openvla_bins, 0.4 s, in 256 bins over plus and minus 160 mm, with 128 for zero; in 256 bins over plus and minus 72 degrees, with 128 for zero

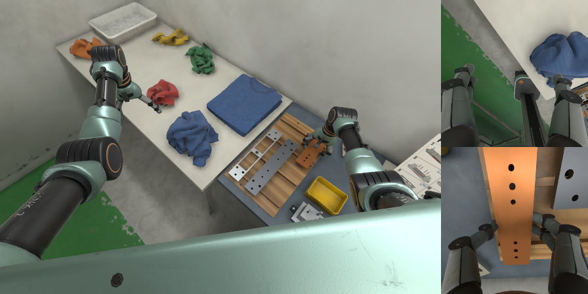R 425 11 886, -1 50 87, -73 -60 33, 52, tips 0 -35 145, 12 34 146, -12 34 146. L -318 -135 758, 0 50 86, 99 -12 7, 126, tips 0 75 145, 12 -74 147, -12 -74 147. Base. Camera 807, 0 -50 -87

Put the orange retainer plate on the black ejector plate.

93 113 91 128 128 128 75 128 128 128 128 128 128 128 128 128 128 128 128 128 128 128 255 128 128 128 128 128 128 128 128 128 128 128 128
